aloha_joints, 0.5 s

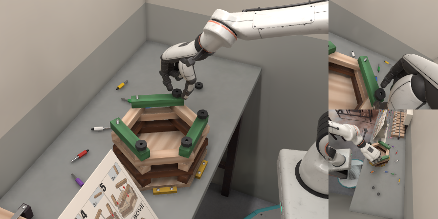R joints 10 -14 121 -34 47 25, 532 -121 182, 0 1 -100, 82 -57 0, 22, tips 21 36 176, 22 97 178, 9 62 105, -14 57 94, -31 55 84. Torso joints 404. Base. Camera 424 879 969, 11 -75 -65, -99 -15 0
[0.182, -0.244, 2.114, -0.598, 0.825, 0.432, 0.16, 0.021, 0.036, 0.176, 0.022, 0.097, 0.178, 0.009, 0.062, 0.105, -0.014, 0.057, 0.094, -0.031, 0.055, 0.084, 0.404, 0.000, 0.000, 0.000]

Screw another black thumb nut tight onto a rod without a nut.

[0.114, -0.217, 2.094, -0.794, 0.944, 0.710, 0.10, 0.021, 0.040, 0.177, 0.022, 0.091, 0.178, 0.009, 0.062, 0.105, -0.014, 0.057, 0.094, -0.030, 0.055, 0.084, 0.404, 0.000, 0.000, 0.000]
